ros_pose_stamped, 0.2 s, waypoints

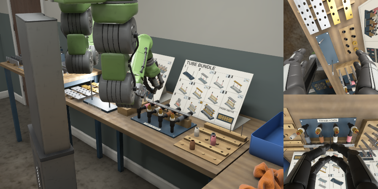R 435 157 1046, 33 9 -94, -28 96 0, 0, tips 18 -8 147, 18 8 147, -18 7 146, -18 -7 146. L 301 589 1068, 0 0 -100, 100 -9 0, 126, tips 18 74 147, 18 -74 147, -18 -74 147, -18 74 147. Base. Camera -263 -995 1529, 44 82 -35, 88 -48 0
right_pose: {position: {x: 0.4350, y: 0.1569, z: 1.0464}, orientation: {x: -0.142, y: 0.974, z: 0.023, w: 0.173}}
right_gripper: {position: 0.0000}
right_thumb: {thumb_x: 0.0183, thumb_y: -0.0075, thumb_z: 0.1465}
right_index: {index_x: 0.0184, index_y: 0.0080, index_z: 0.1468}
right_middle: {middle_x: -0.0184, middle_y: 0.0067, middle_z: 0.1460}
right_ring: {ring_x: -0.0184, ring_y: -0.0066, ring_z: 0.1459}
left_pose: {position: {x: 0.3009, y: 0.5890, z: 1.0683}, orientation: {x: -0.738, y: -0.675, z: 0.000, w: 0.001}}
left_gripper: {position: 0.1261}
left_thumb: {thumb_x: 0.0184, thumb_y: 0.0740, thumb_z: 0.1466}
left_index: {index_x: 0.0184, index_y: -0.0741, index_z: 0.1465}
left_middle: {middle_x: -0.0184, middle_y: -0.0741, middle_z: 0.1465}
left_ring: {ring_x: -0.0184, ring_y: 0.0741, ring_z: 0.1465}
base: {forward: 0.0000, left: 0.0000, turn_left: 0.000}

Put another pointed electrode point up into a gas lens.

right_pose: {position: {x: 0.4320, y: 0.1599, z: 1.0416}, orientation: {x: -0.142, y: 0.974, z: 0.025, w: 0.172}}
right_thumb: {thumb_x: 0.0183, thumb_y: -0.0035, thumb_z: 0.1450}
right_index: {index_x: 0.0184, index_y: 0.0027, index_z: 0.1447}
right_middle: {middle_x: -0.0184, middle_y: 0.0037, middle_z: 0.1449}
right_ring: {ring_x: -0.0184, ring_y: -0.0037, ring_z: 0.1448}
left_pose: {position: {x: 0.3015, y: 0.5884, z: 1.0685}, orientation: {x: -0.738, y: -0.675, z: 0.000, w: 0.001}}
base: {forward: 0.0001, left: 0.0000, turn_left: 0.000}
